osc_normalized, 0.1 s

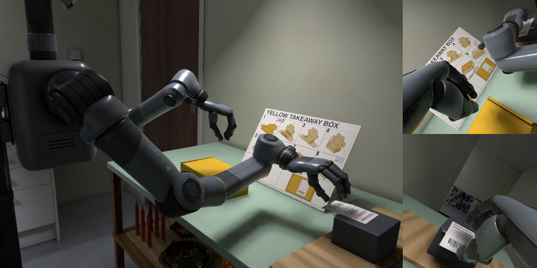R 643 -474 919, 21 -56 -80, 3 -81 58, 44, tips 17 16 124, 26 77 125, 6 77 125, -15 77 121. L 557 -114 1014, 16 -6 -98, -83 53 -17, 5, tips 17 -36 124, 24 -58 125, 6 -57 124, -14 -58 121. Base. Camera -109 -876 1261, 58 78 -23, 80 -60 2

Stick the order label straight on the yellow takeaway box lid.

[0.002, -0.010, -0.003, 0.065, 0.001, 0.000, 0.08, 0.000, 0.000, 0.000, 0.000, 0.000, 0.000, 0.000, 0.000, 0.000, 0.000, 0.000, 0.000, 0.049, 0.123, -0.067, -0.008, 0.121, 0.148, 0.88, 0.000, 0.000, 0.000, 0.000, 0.000, 0.000, 0.000, 0.000, 0.000, 0.000, 0.000, 0.000, 0.000, 0.000, 0.000]
